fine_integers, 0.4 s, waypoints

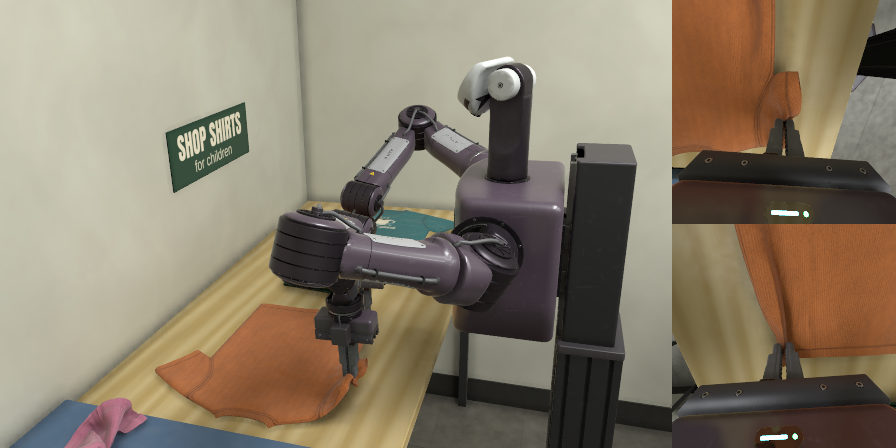R 375 -143 812, -4 0 -100, 100 2 -4, 5. L 313 156 851, -4 0 -100, -100 -1 4, 4. Base. Camera -31 1159 1539, 32 -88 -35, -94 -33 -4
37504,-14345,81250,-21784,-22219,487,538,31334,15616,85062,22074,-21926,-517,363,0,0,0

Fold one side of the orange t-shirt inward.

38520,-14319,82133,-21369,-21767,1416,712,34434,15598,87434,21676,-21537,-1380,0,3,3,0
